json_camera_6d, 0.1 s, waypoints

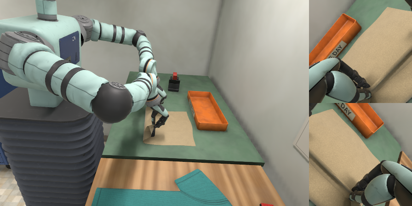R 6 94 816, -31 83 46, 95 27 15, 0, tips 14 30 105, 16 41 105, 6 37 105. L 8 15 959, -30 83 47, -95 -27 -14, 0, tips 12 -30 105, 18 -40 105, 2 -38 105. Base. Camera 1357, 6 -87 -49
{"right": {"position": [0.006, 0.094, 0.816], "rotation": [0.005, -0.486, 0.874, 0.951, 0.273, 0.147], "gripper": 0.000, "thumb": [0.014, 0.030, 0.105], "index": [0.016, 0.041, 0.105], "middle": [0.006, 0.037, 0.105]}, "left": {"position": [0.008, 0.015, 0.959], "rotation": [-0.009, 0.489, -0.872, -0.952, -0.270, -0.141], "gripper": 0.000, "thumb": [0.012, -0.030, 0.105], "index": [0.018, -0.040, 0.105], "middle": [0.002, -0.038, 0.105]}, "base": [0.000, 0.000, 0.000]}

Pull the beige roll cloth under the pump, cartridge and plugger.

{"right": {"position": [0.030, 0.133, 0.837], "rotation": [0.005, -0.484, 0.875, 0.941, 0.299, 0.160], "gripper": 0.000, "thumb": [0.015, 0.053, 0.096], "index": [0.016, 0.028, 0.099], "middle": [0.004, 0.031, 0.101]}, "left": {"position": [0.032, 0.052, 0.980], "rotation": [-0.009, 0.485, -0.875, -0.948, -0.283, -0.147], "gripper": 0.000, "thumb": [0.015, -0.055, 0.095], "index": [0.016, -0.025, 0.097], "middle": [0.004, -0.032, 0.101]}, "base": [0.000, 0.000, 0.000]}
